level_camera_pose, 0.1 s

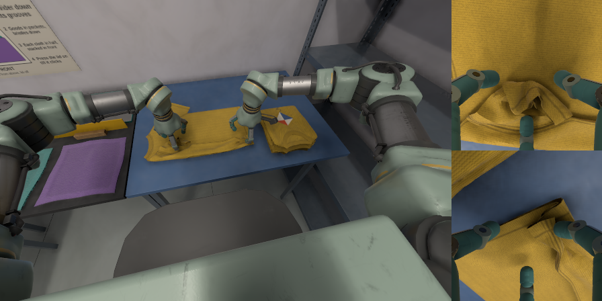R 80 520 466, -4 99 17, -74 8 -67, 69, tips 0 -43 147, 37 21 147, -37 21 146. L -208 520 432, -4 98 17, 68 -9 72, 70, tips 0 43 147, 37 -22 146, -37 -22 147. Base. Head -12 54. Camera 551, 0 82 58, 100 0 0
R520630366496599517426508433069t500500500i500500500m500500500 L448630358496598517568491572070t500500500i500500500m500500500 B500500500 E500500

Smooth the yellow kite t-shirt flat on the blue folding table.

R520630368496599517426508433070 L448630361496598517568491572070 E499500
